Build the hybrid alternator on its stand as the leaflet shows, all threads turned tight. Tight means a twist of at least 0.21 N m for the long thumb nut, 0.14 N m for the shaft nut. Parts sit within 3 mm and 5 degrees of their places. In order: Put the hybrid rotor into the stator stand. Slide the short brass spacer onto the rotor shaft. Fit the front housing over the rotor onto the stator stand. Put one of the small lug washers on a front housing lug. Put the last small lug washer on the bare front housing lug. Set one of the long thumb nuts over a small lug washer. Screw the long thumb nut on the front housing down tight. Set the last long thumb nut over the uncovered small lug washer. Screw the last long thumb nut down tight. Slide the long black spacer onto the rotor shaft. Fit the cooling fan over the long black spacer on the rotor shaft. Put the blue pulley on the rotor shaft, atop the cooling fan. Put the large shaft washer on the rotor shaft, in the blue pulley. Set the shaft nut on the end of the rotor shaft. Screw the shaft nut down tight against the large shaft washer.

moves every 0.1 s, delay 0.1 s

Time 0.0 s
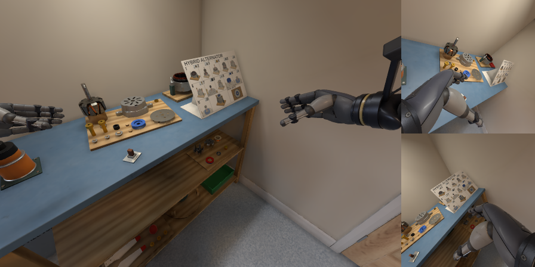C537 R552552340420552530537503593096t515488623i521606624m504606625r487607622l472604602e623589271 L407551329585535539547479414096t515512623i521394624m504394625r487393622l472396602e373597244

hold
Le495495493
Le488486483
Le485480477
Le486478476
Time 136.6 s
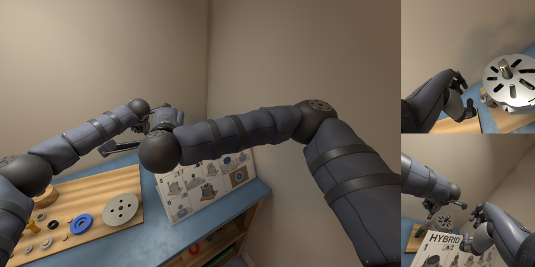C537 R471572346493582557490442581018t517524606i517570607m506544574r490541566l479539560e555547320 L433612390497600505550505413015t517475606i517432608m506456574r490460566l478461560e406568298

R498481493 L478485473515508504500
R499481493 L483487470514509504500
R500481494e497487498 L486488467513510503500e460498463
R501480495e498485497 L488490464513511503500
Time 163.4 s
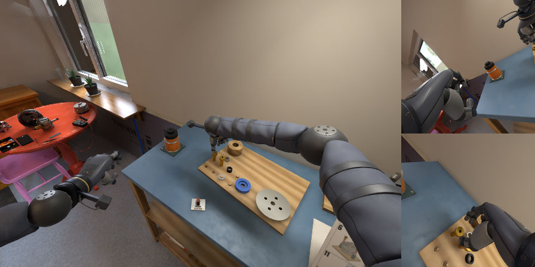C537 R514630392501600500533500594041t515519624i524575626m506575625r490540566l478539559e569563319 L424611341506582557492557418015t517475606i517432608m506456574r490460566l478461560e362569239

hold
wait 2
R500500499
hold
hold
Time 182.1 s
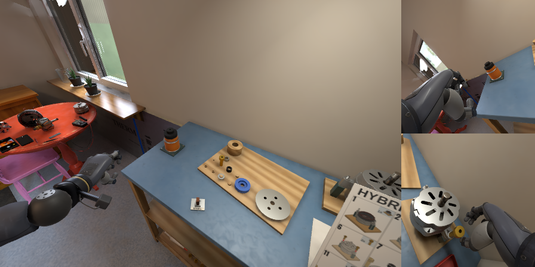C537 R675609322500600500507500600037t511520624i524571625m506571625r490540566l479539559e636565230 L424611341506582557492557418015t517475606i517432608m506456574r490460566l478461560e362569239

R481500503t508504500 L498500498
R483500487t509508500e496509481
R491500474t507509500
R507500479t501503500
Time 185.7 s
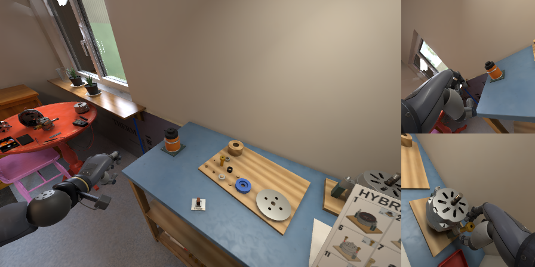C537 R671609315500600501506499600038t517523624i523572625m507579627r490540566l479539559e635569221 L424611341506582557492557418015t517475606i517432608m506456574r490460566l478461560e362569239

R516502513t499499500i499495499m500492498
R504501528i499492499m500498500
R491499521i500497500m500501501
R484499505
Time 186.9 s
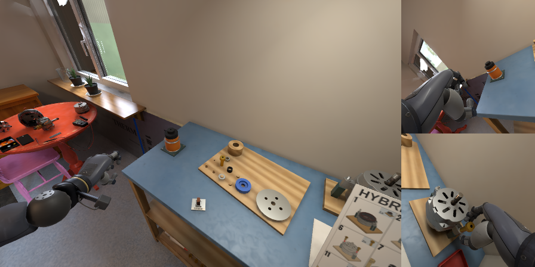C537 R671609315500600501506499600038t516523624i524572625m507579627r490540566l479539559e635569221 L424611341506582557492557418015t517475606i517432608m506456574r490460566l478461560e362569239

R516502513i499495500m500492498
R504501527i498492500m500498500 L501499499
R492500521i499497500m500501500
R484500505i500499500
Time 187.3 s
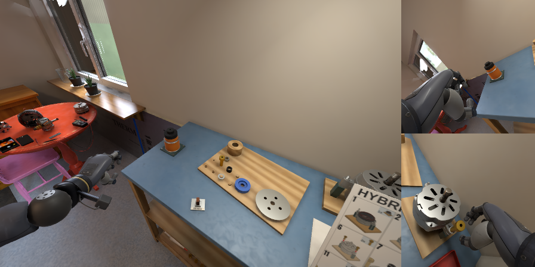C537 R676610321499600501506499600034t515522624i524572626m506570625r490540566l479539559e636566230 L424611341506582557492557418015t517475606i517432608m506456574r490460566l478461560e362569239

R481499502i500501500
R481499505t506503500 L498500498
R483499491t507506500i500501500e497508485
R489500475t506508499e493512471 L499501501
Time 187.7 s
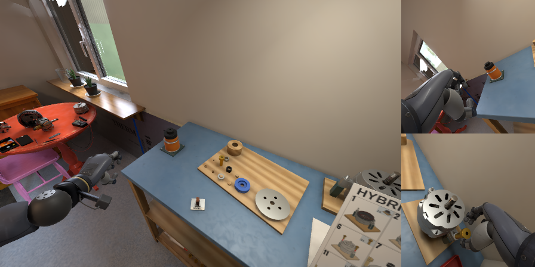C537 R670610323500600500506500600041t512516625i523571626m506571625r490540566l479539559e636566228 L424611341506582557492557418015t517475606i517432608m506456574r490460566l478461560e362569239

R504500477t501503500e495509482
R518500489t499500500e500501501
R526501494e502497508 L502499500
R526502497m499492499e502497510
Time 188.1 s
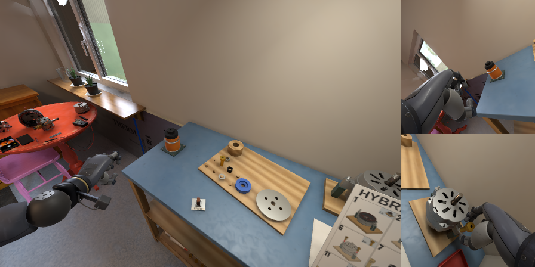C537 R671609315500600501506499600038t516523624i523572626m507579626r490540566l479539559e635569222 L424611341506582557492557418015t517475606i517432608m506456574r490460566l478461560e362569239

R516502513t499499500m499493499e504495520
R504501527i499492499m500498500 L501499499
R492499521i500497499m500501500 L499500500
R484499505i500499500 L498501501
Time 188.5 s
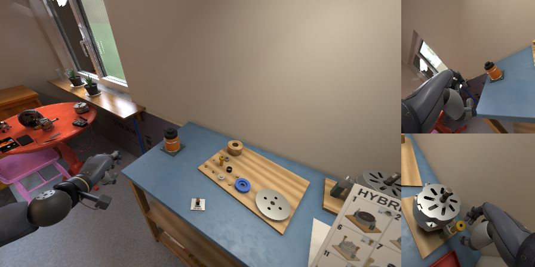C537 R676610321499600501506499600034t515522624i524572626m506570625r490540566l479539559e636567230 L424611341506582557492557418015t517475606i517432608m506456574r490460566l478461560e362569239

R481499502i500501500
R481499505t506503500
R483499491t508506500 L498500500
R488499474t507509500 L498501501
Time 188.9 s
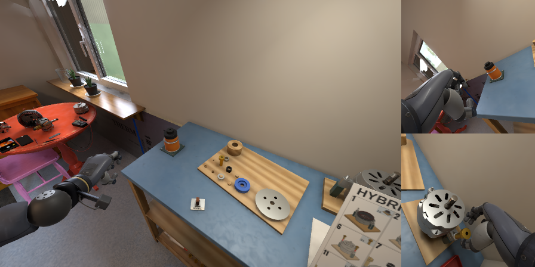C537 R670610323500600500506500600041t511516625i524571625m506572625r490540566l479539559e635567229 L424611341506582557492557418015t517475606i517432608m506456574r490460566l478461560e362569239

R503500477t502504500
R518500490t499500500 L501499498
R527501494m499495499 L502500500
R527502494t498498500m499491498e502502510
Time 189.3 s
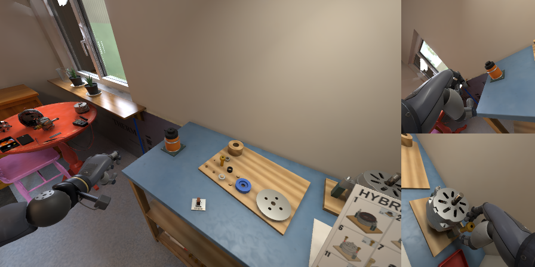C537 R671609315500600501506499600037t517523624i524572625m507579627r490540566l479539559e635569221 L424611341506582557492557418015t517475606i517432608m506456574r490460566l478461560e362569239

R519501494t499499500m499492498 L502499500
Ri498491499m500498499
Ri498491499m500501500
Ri498489499
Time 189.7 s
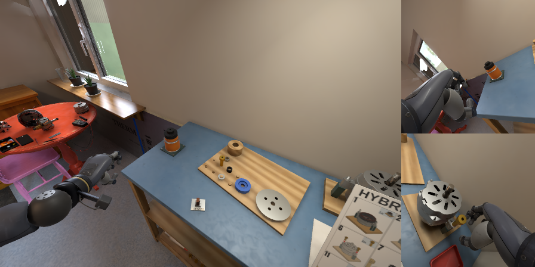C537 R677610314500600501506499600038t515522624i524578626m506570625r490540566l479539559e634569224 L424611341506582557492557418015t517475606i517432608m506456574r490460566l478461560e362569239

R497500501i499489499
R490500509i500489499
R482499516i501490499 L499500499
R483492513i501492499 L498500499
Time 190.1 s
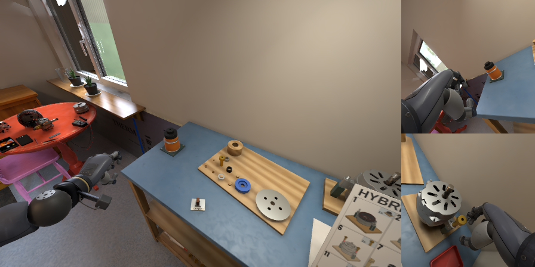C537 R676610315500600501507499600035t515522624i522572626m506571625r490540566l479539559e635569224 L424611341506582557492557418015t517475606i517432608m506456574r490460566l478461560e362569239

R491486505i501494499
R497489501i500498499
Ri501505500
R502501500i501507501
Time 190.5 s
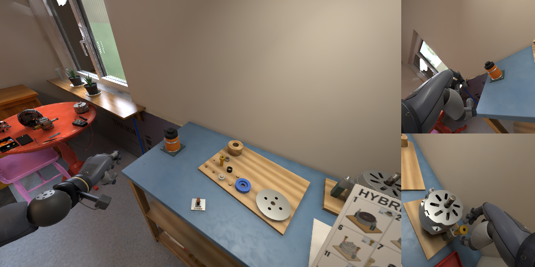C537 R672606319500600501507499600032t515522624i523565625m506571625r490540566l479539559e636567226 L424611341506582557492557418015t517475606i517432608m506456574r490460566l478461560e362569239

R502501499
L500500500
R499499500
Rt500496501i499506501m500496498 L500500500
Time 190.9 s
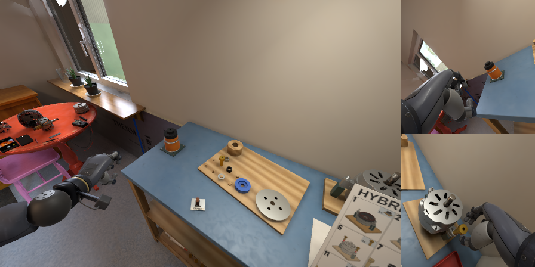C537 R672606318500600501506499600035t515522624i524571626m506571625r490540566l479539559e635567226 L424611341506582557492557418015t517475606i517432608m506456574r490460566l478461560e362569239

Rt500486502i497517502m499484487
Rt500475500i496527500m499474469
Rt500472498i495527497m500477460
Rt500479497i494518496m501489468
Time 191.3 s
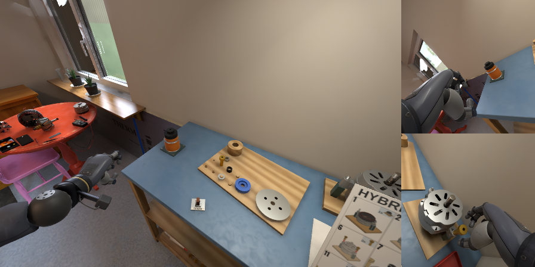C537 R672606319500600501507499600047t515509626i522588628m505555611r490540566l479539559e635567226 L424611341506582557492557418015t517475606i517432608m506456574r490460566l478461560e362569239

Rm501499482
Rt500496499i497503499m501499491
Rm500499494
hold
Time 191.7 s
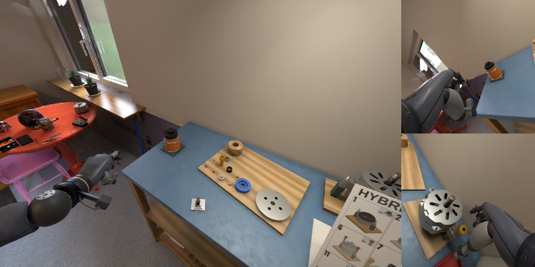C537 R672606319500600501507499600072t515489623i516606624m506544578r490540566l479539559e635567226 L424611341506582557492557418015t517475606i517432608m506456574r490460566l478461560e362569239

Rt500501501i500494502
Rt500509501i500488502
R500501500t500513501
Rt500514501i500488500
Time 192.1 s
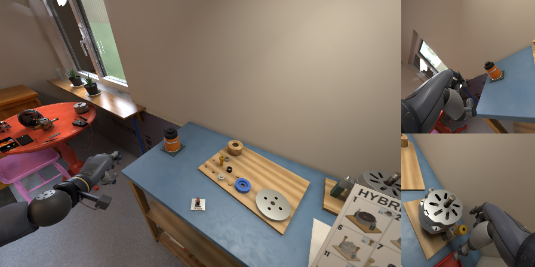C537 R672606319500600501507499600068t515490623i515600625m506543574r490540566l479539559e635567226 L424611341506582557492557418015t517475606i517432608m506456574r490460566l478461560e362569239

R500502500i500490500
R500502500i500489500
R500502499t500502498i500489500
Rt500508500i500489500
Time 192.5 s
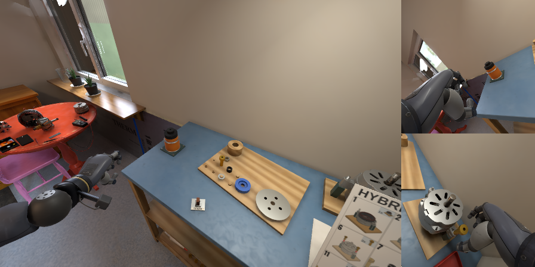C537 R672607319500600501506499600045t515504625i515586626m506543574r490540566l479539559e635567226 L424611341506582557492557418015t517475606i517432608m506456574r490460566l478461560e362569239

R501501500t500511500i500489500
R501501500t500511500i500495500
Rt500509500i500494500
Rt500509500
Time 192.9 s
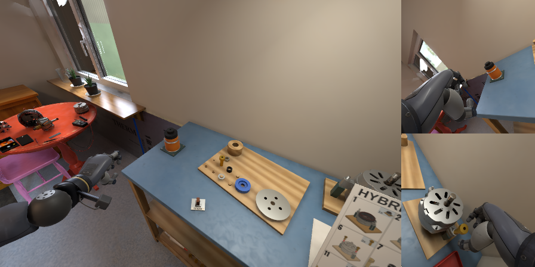C537 R673607319500600501507499600030t515514625i516573626m506543574r490540566l479539559e635567226 L424611341506582557492557418015t517475606i517432608m506456574r490460566l478461560e362569239

Rt500500499i500496499
Rt500500499i499498500
Rt500504500i499495500
Rt500504500
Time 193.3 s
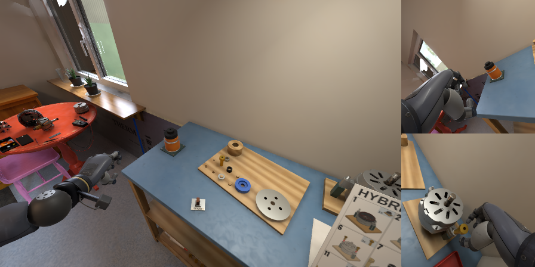C537 R673607319500600501507499600023t515519624i516570625m506543574r490540566l479539559e635567226 L424611341506582557492557418015t517475606i517432608m506456574r490460566l478461560e362569239

Rt500504501i500494500
Rt500505500i501494500
Ri500498500
Rt500506500
